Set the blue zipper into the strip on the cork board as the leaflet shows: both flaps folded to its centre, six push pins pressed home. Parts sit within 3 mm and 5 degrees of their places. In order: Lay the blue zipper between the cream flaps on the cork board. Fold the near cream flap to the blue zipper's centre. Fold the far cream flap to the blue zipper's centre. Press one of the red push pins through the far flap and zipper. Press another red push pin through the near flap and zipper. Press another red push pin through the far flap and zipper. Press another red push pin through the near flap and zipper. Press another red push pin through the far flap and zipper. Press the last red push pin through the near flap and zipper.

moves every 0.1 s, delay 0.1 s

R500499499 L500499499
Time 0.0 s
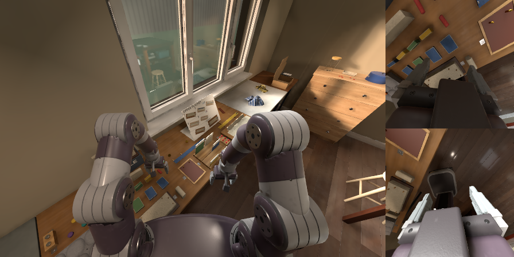C543 R537670326500600499600500502094e542548299 L450681348500600500600500501094e450561316

B502497500
B508490500
B515481500
B523472500
B529464499
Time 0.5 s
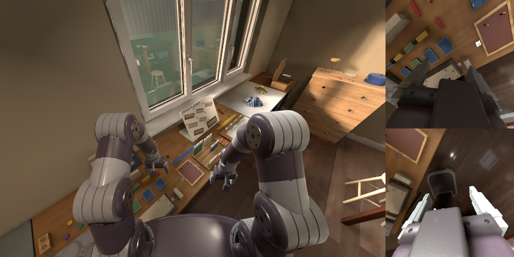C543 R538670327501600500600499502094e543548301 L451680349501600501600499501094e452561317

B534458499
B537454499
B539452500
B539452500
B537453499
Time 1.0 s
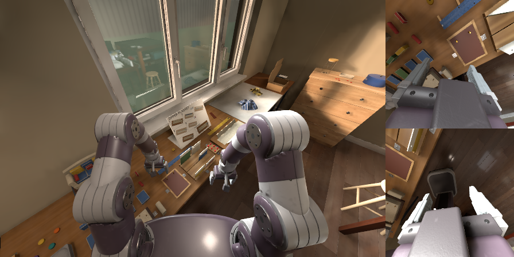C543 R537670326500600499600500502094e539548297 L450680348500600500600500501094e448561314

B534456499
B530462500
B525469500
B519478500
B511487500
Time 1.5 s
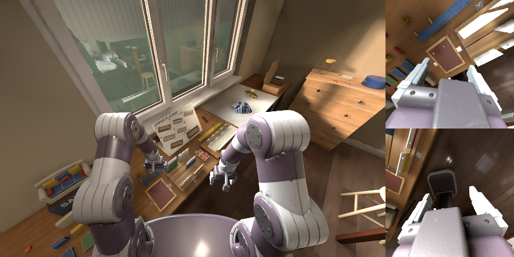C544 R536670325500600499600500502094e539548297 L449680347500600500600500501094e448561314

hold
hold
hold
hold
hold
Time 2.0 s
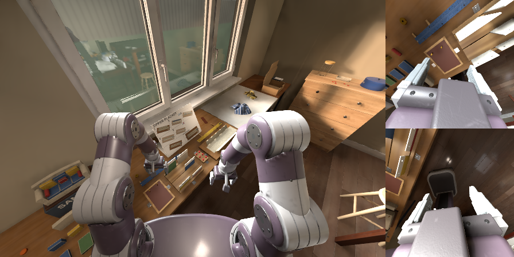C543 R537670326500600499600500502094e542548300 L450680348500600500600500501094e451561316

hold
hold
hold
hold
hold
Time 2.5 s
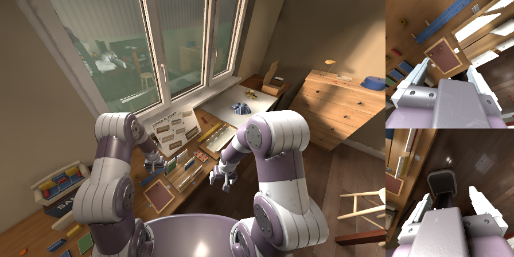C543 R537670326500600499600500502094e542548299 L450680348500600500600500501094e451561316

L493501505500506500461
L486502512500514500500
L478504518500521500500
L471505523500527500500
L468506526500530500500
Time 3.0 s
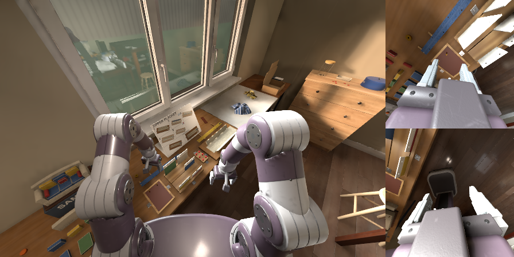C543 R537670326500600499600500502094e542548299 L440682356501600500596499470055e445566320

L469508526500531501500
L479519519501529501500
L491531512501525500500
L499539507501515501500
L503542504
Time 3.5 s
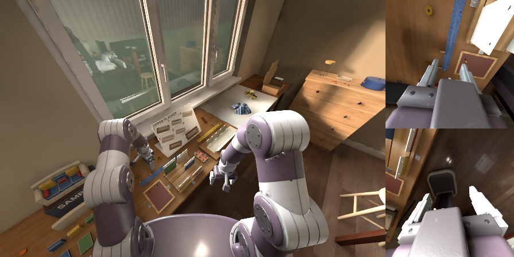C543 R537670326500600499600500502094e542548299 L431696366500600499572499430055e439580329

L505534502
L504523501
L502511499
hold
hold
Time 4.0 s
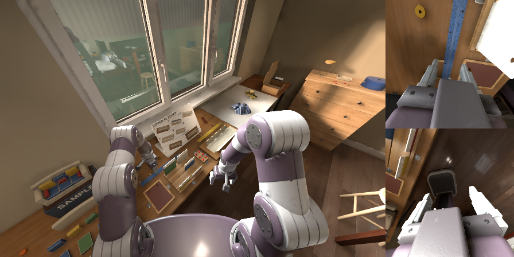C543 R537670326500600499600500502094e542548299 L432707367500600500571500430055e439589333

hold
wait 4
L501498499
hold
L500499499
hold
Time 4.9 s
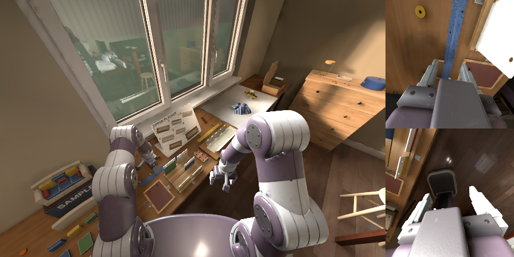C543 R537670326500600499600500502094e542548299 L432707367500600500571500430055e439589333

L502504501499500500491
L504514504499500501500
L505522505499500502500
L506528504499500501500
L504527503499500501500
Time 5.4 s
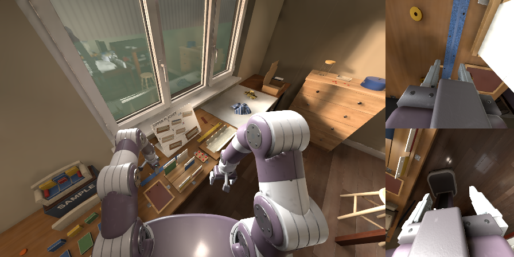C543 R537670326500600499600500502094e542548299 L434714369498600498571500430046e440595335

L502520501
L501512499
L500507499
L500504499
hold
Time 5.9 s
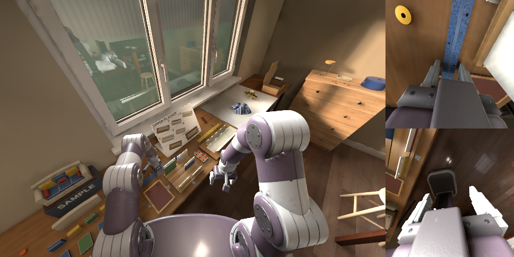C543 R537670326500600499600500502094e542548299 L435723369497600497571500430046e441605337

hold
L500499499500500500480
hold
hold
hold
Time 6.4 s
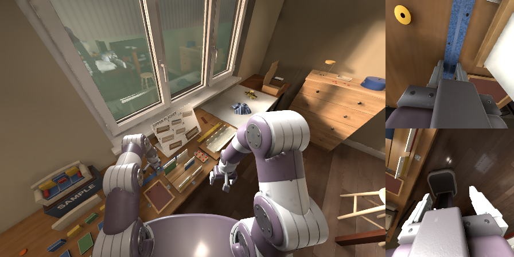C543 R537670326500600499600500502094e542548299 L435724369497600497571500430032e441605337

L501498499
L501490499502500498500
L501481500
L500471500501499498500
L500463499
L500456499
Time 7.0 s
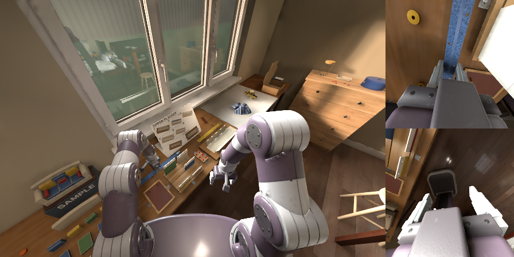C543 R537670326500600499600500502094e542548299 L435712369500600500572500431032e440594335

L500451500500500500500
L500451500
L501455499
L501465499
L500476500
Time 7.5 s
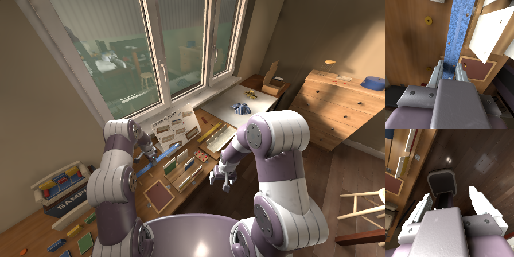C543 R537670326500600499600500502094e542548299 L435689369500600500572500431032e441578329

L500488500
L500496500
L500499499
hold
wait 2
B501499500
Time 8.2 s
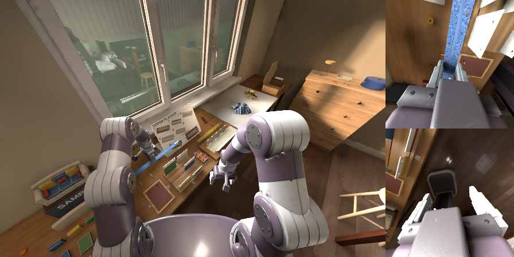C543 R537670326500600499600500502094e542548299 L435685369500600500572500431032e442573326

B504495500
B508488500
B513482500
B517477500
B521471500
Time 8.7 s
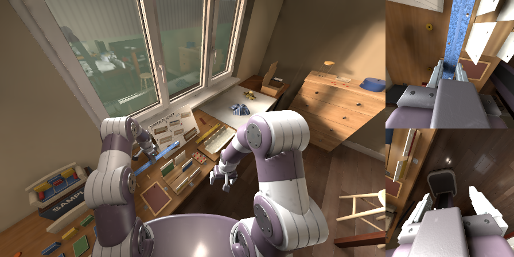C543 R538670326500600499600500502094e541548299 L436685370500600500572500431032e441574326

B524466500
B527461500
B530457500
B533454500
B536450500
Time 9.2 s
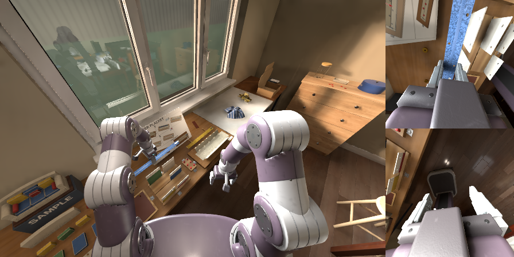C543 R537670326500600499600500502094e540548298 L435685370500600500572500431032e440574325

B538447500
B539446500
B540444499
B541443499
B541443500
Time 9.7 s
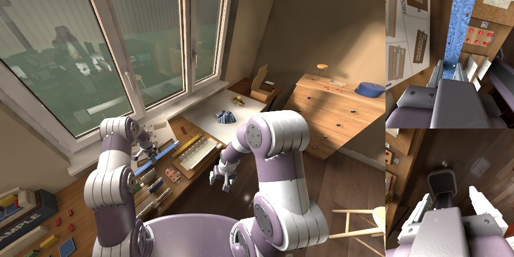C543 R537670326500600499600500502094e539548297 L435685370500600500572500431032e439574324

B540444500
B540445500
B539446500
B537448500
B534452500
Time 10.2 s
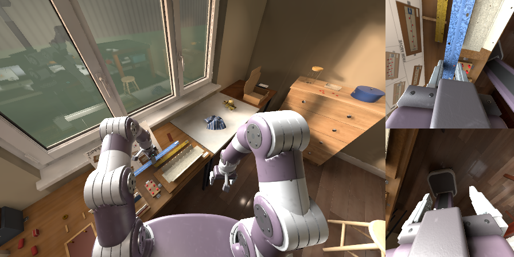C543 R537670326500600499600500502094e539548297 L435685369500600500572500431032e439573324

B532455500
B529459500
B526464500
B522469500
B519474500
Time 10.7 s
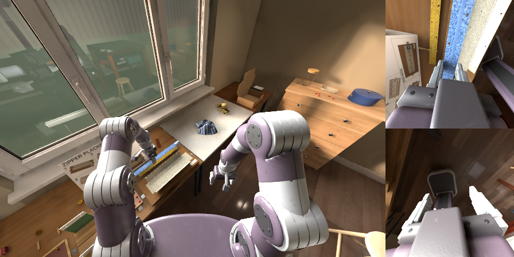C544 R537670325500600499600500502094e539548297 L435685369500600500572500431032e439573325

B515479500
B511485500
B506491500
hold
hold
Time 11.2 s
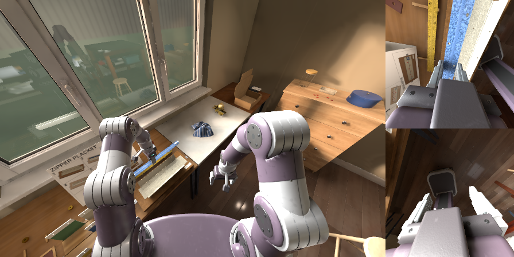C544 R537670325500600499600500502094e541548298 L435685369500600500572500431032e441573326

hold
hold
hold
hold
hold
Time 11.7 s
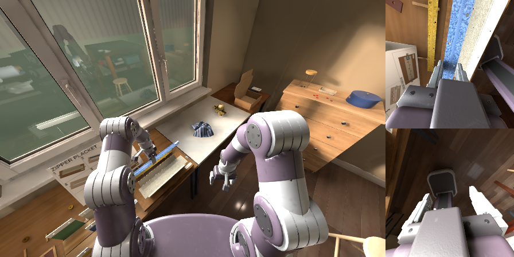C543 R537670326500600499600500502094e542548299 L435685369500600500572500431032e442574326

hold
L499510498
L499522498
L499532499
L498537498
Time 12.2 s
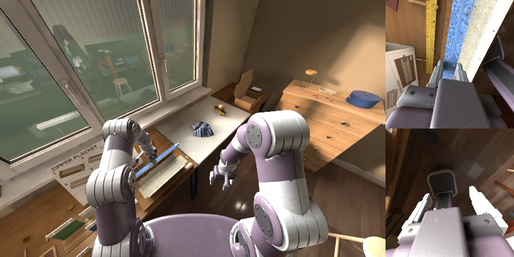C543 R537670326500600499600500502094e542548299 L434694369500600499572499431032e441580330

L498532498
L499522498
L500510498
hold
L501499499
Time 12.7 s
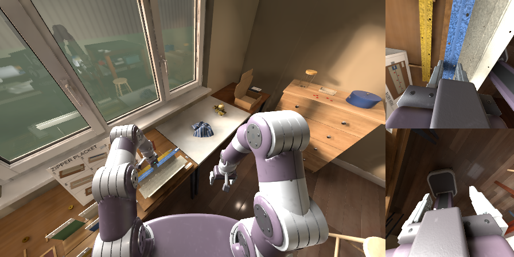C543 R537670326500600499600500502094e542548299 L434705369500600500572500431032e440588333

hold
L501499498
L507500491
L515501482
L521504475
L522509473
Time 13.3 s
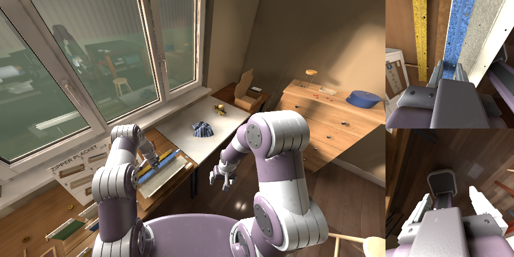C543 R537670326500600499600500502094e542548299 L437705365500600500572500431032e442587332

L515519481499501500500
L507526492
L502524497
L500518499
L500511499
